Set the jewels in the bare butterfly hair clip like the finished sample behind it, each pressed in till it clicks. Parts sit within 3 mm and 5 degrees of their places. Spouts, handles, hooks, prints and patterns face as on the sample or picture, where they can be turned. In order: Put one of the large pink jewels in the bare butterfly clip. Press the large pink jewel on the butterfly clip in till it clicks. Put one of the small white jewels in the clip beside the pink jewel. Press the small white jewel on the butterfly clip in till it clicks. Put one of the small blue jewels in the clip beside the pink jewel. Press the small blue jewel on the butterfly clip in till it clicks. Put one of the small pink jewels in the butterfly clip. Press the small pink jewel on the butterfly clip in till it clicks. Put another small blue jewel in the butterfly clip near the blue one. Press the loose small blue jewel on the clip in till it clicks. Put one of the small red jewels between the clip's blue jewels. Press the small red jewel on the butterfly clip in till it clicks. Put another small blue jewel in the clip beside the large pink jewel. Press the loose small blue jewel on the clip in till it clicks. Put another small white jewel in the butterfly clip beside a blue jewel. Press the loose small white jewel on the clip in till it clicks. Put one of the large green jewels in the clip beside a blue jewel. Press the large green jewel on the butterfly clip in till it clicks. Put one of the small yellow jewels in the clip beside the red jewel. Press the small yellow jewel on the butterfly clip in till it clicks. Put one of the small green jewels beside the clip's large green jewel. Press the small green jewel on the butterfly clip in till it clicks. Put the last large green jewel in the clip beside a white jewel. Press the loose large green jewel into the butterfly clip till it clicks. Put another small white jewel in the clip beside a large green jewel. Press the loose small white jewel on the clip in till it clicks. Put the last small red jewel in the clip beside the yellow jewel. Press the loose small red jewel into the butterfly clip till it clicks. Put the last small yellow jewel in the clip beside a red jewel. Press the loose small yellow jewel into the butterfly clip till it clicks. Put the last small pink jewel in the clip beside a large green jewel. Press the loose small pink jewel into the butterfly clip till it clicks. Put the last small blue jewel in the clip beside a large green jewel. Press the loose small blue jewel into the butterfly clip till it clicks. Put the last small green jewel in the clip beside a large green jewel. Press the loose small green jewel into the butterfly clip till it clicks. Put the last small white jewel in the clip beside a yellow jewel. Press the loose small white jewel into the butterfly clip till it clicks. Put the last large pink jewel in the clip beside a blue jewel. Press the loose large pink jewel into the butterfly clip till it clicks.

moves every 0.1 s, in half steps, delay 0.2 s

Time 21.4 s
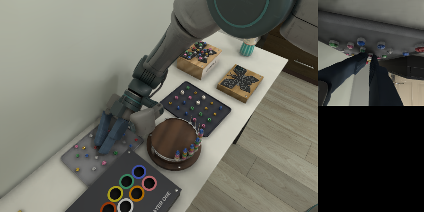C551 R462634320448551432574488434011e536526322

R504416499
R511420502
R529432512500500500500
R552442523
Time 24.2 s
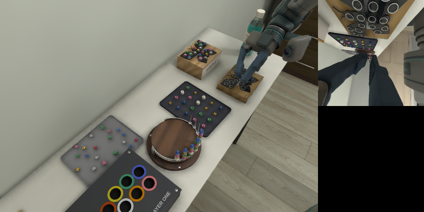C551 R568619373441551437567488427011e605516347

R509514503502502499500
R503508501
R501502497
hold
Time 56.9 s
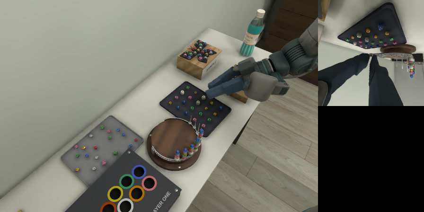C551 R541622362414550492500486401006e598500333

R578500527500464500500
R577498528500462500500
R575500527500462500500
R573502526502466499500
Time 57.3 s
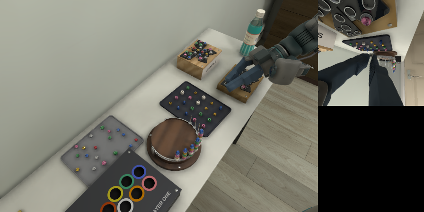C551 R557621369419550470526486405006e607507337

R563508523502470499500
R551510519500476500500
R534508511500482500500
R521504506500490500500
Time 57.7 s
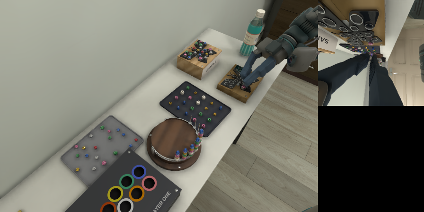C551 R572623375428551452548486413006e613517342

R510500501
R503498498500498500500
hold
hold
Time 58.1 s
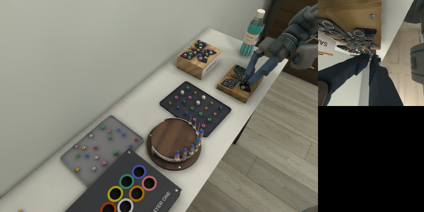C551 R575624376431550448553485416006e614523344

R500508500
R501518502502502499500
R500520500
R501514497
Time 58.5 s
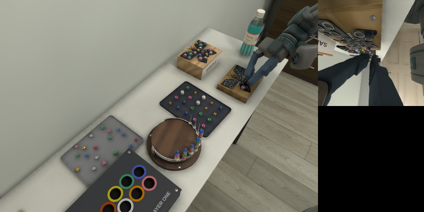C551 R575625376432551447554485417006e614524344

R501510497
R502506499
hold
hold
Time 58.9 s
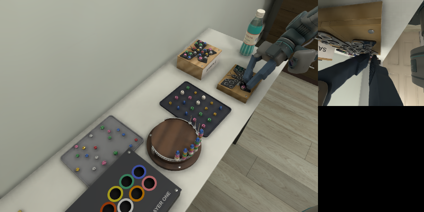C551 R575629376432551448553486416006e614526345

hold
hold
hold
R502496499
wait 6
R503496498
hold
hold
R502498499
hold
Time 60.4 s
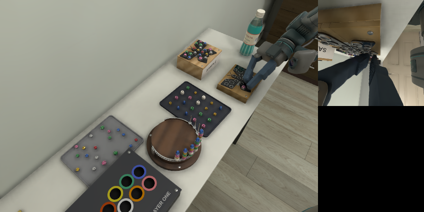C551 R576629376432551448553486416006e614527345

R502498499500500500504
hold
R502498499
hold
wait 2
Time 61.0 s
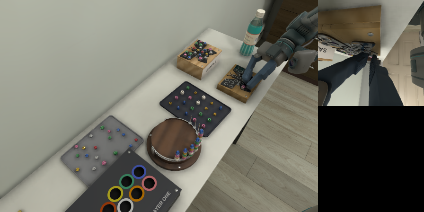C551 R576629377432551448553485416010e614527345

hold
R502488499509500506500
R501478502517500511500
R501478509519500511500
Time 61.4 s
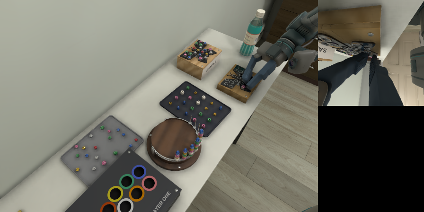C551 R576629377431551448553486416010e614527345

R501486516516500509500
R502496513509500506500
R501502504
R499508496
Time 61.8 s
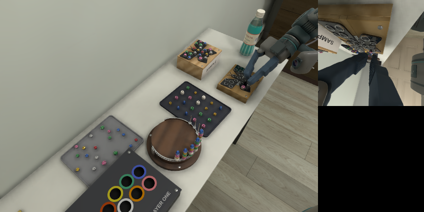C551 R576626379428552454553500415010e616523344

R498510497
R497514495
R496520493
R497520495
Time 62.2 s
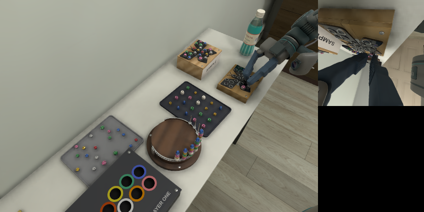C551 R576627379427551454553501416010e616525344

R497520495502500499500
hold
hold
R499510496
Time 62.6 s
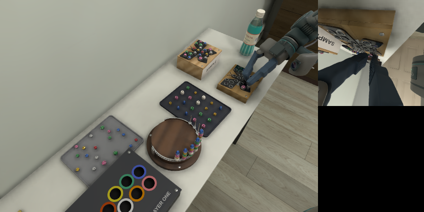C551 R576628379427551454554501416010e616526344

R503500498
R503494498
R503488498
hold
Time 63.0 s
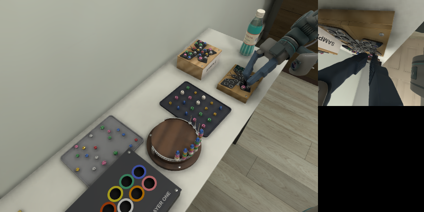C551 R576627380427551454553501416010e616525344

hold
hold
hold
R501492497
R499488498
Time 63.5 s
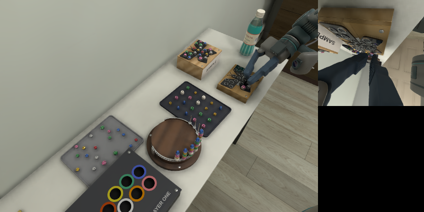C551 R576626379427552455553501415010e616524344

R498484497
R494482494
R476484489
R454488485499500498500
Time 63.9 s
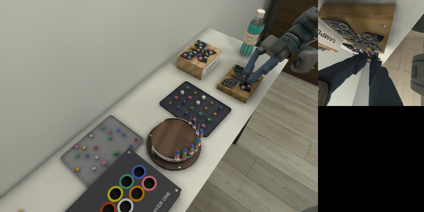C551 R576624379427552455553501415010e616522343

R426494475
R407496469497500499500
R396498464496500498500
R395496465496500498500
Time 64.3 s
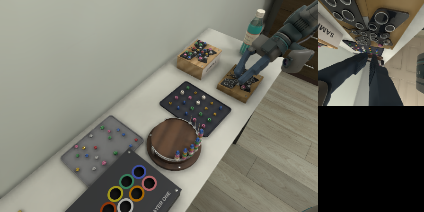C551 R567623377428552455553500415010e610518342

R393496463496500498500
R395496462
R396496464497500499500
R398496462496500498500
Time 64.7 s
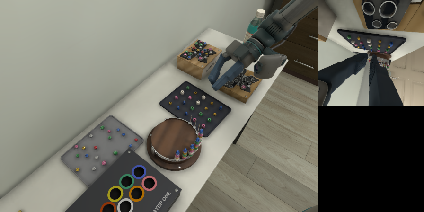C551 R542623369429552452554496416010e597515341

R398496460
R400496459497500499500
R403496456497500499500
R405498458496500498500
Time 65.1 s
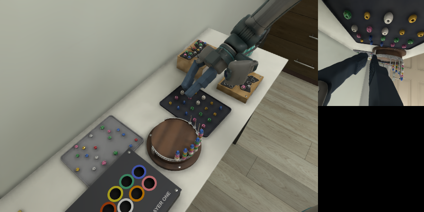C551 R520623361430552451554494416010e583513338

R405496458
R406498457497500499500
R407500454497500499500
R408508456496500498500
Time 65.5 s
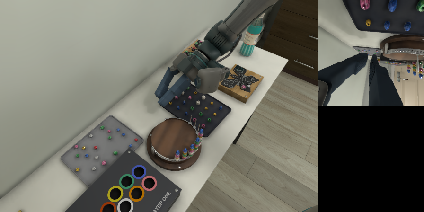C551 R500623352431552450554491416010e569513333

R410516455
R415522456497500499500
R426522461497500499500
R440520468
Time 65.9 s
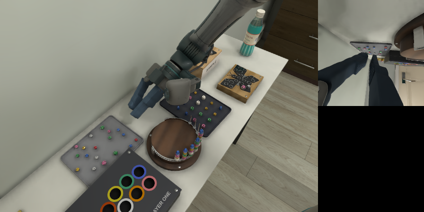C551 R481626343432552448554488417010e557515328

R459514479498502501500
R476508485
hold
R498498497500500500500
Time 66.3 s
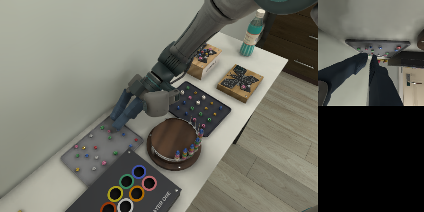C551 R469630337432551447554486417010e548521325

hold
hold
R499506496
R497514495
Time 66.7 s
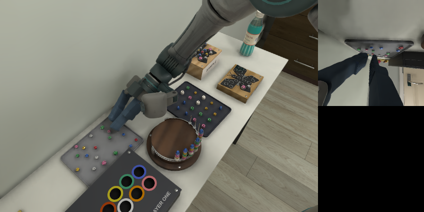C551 R468630337432551447554486417010e547522325

R497518495
R498514497
R499510498
R500506500
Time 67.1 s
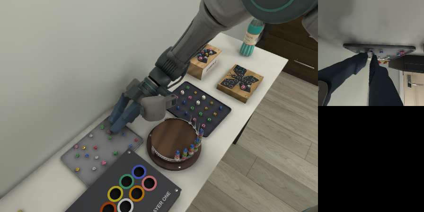C551 R468633336432551447554485417010e547524325

R500504500
hold
R499500498
R499502498
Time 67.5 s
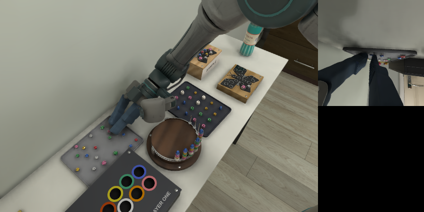C551 R468635337432551447554486417010e546526326

hold
hold
hold
R501498497
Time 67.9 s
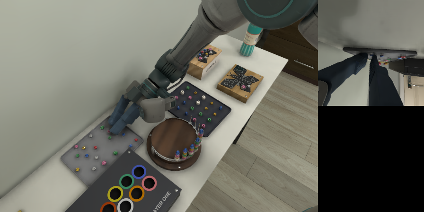C551 R467635337432551447554485417010e546526326

R502496496
hold
R502496496
hold
R502498496
R502500499
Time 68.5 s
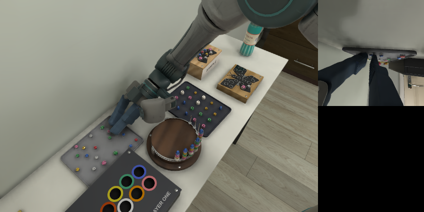C551 R468635336432551447554486417010e546526326

R500500500
hold
hold
hold
R501498497500500500503
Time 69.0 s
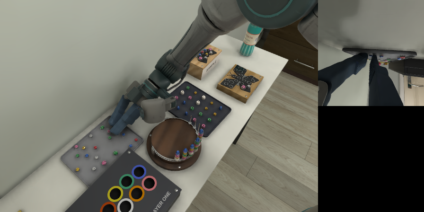C551 R468635336432551447554486417010e546526326

R501498497500500500503
R501498497500500500497
hold
hold
hold
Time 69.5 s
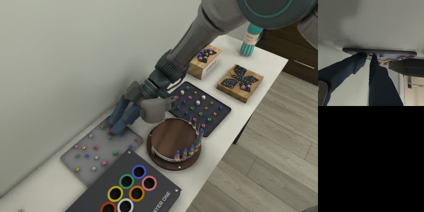C551 R468635336432551447554485417013e546526326

hold
hold
R501492497
R502488499
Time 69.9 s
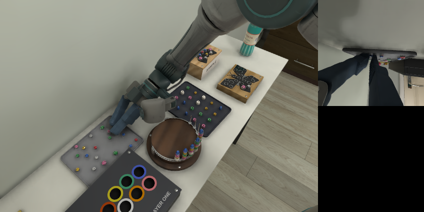C551 R468635336432551447554485417007e546526326

R503478501
R504476499
R503480501
hold
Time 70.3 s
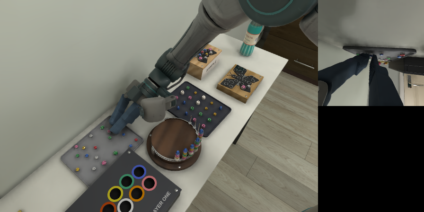C551 R468634337432551447554485417007e546525325

hold
hold
R514482503500502500500
R530466509500506500500
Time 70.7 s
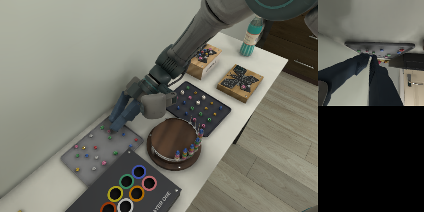C551 R468632337432551447554485417007e547523325

R555452521500512500500
R574452532500518500500
R590464541501520502500
R595478542500520500500
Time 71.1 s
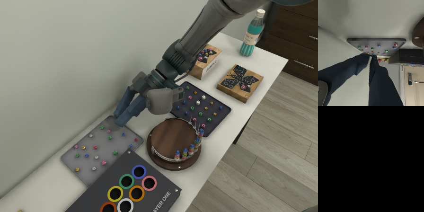C551 R474626339430551450550485415007e552516326

R598490543500520500500
R598494543500522500500
R598498543500522500500
R597498541500522500500
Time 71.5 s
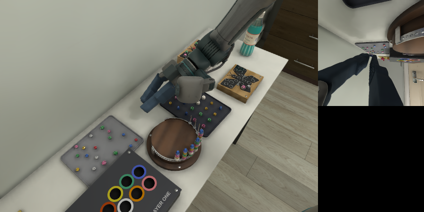C551 R493621348423550461537486408007e565508329

R597498541500520500500
R597498541499520498500
R597498544499522498500
R598498543502522499500
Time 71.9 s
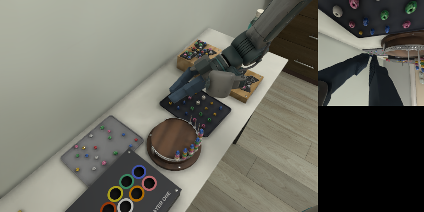C551 R511621357418550473523486404007e580505332

R598498543502522499500
R598496543500522500500
R598496543500522500500
R598498543500522500500
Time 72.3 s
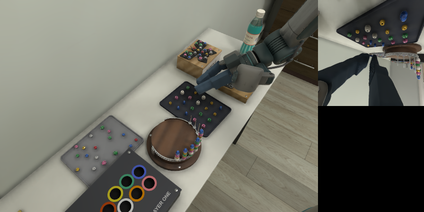C551 R534621367415550487506486401007e595503335

R595500542502522499500
R592504540502520499500
R581506535500518500500
R567510528499516498500
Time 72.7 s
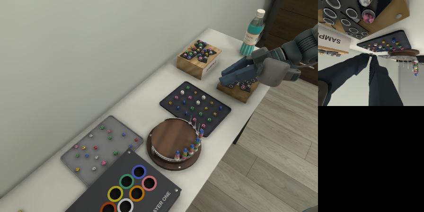C551 R554621376413550501491486402007e609503335

R546508518499510498500
R527504511502506499500
R512500504
R504498499500502500500
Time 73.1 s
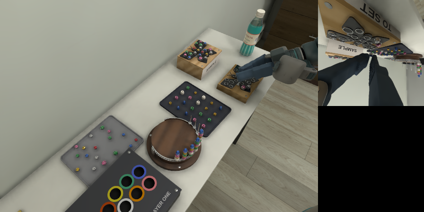C551 R567623382414550510480485403007e618505335

hold
hold
R502508499
R502518499
